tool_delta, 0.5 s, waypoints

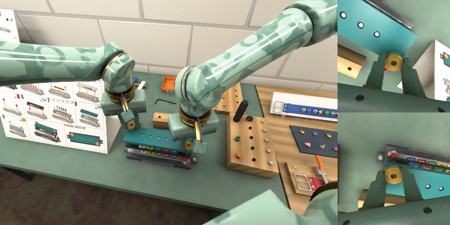R 56 396 226, -1 100 -1, -97 -1 -24, 25. L -118 395 299, 0 100 0, -99 0 -13, 25. Base. Head -22 49. Camera 526, 0 75 66, 100 0 0

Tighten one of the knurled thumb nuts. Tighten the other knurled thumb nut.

R499500500500500473511 L500500499500500473511 B500500500 E499500
